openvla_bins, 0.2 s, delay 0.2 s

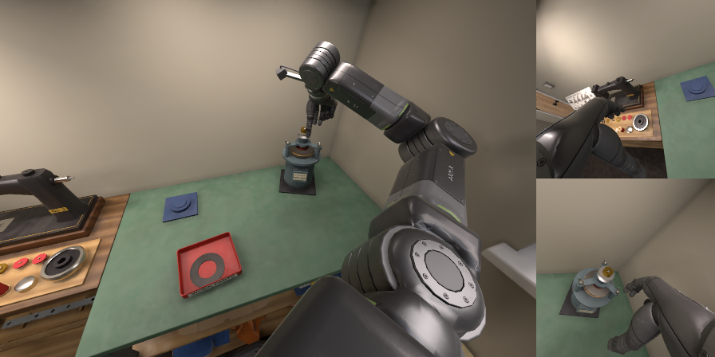R 151 -172 626, -1 76 65, 48 -57 67, 86, tips 14 -4 124, 24 97 125, 7 97 125, -10 40 66, -22 39 60. L -479 45 299, -1 76 65, 69 47 -54, 96, tips 15 12 123, 21 -106 124, 4 -106 125, -13 -107 122, -28 -104 102. Base. Head -44 40. Camera 650, 1 -76 -65

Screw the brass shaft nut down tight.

done
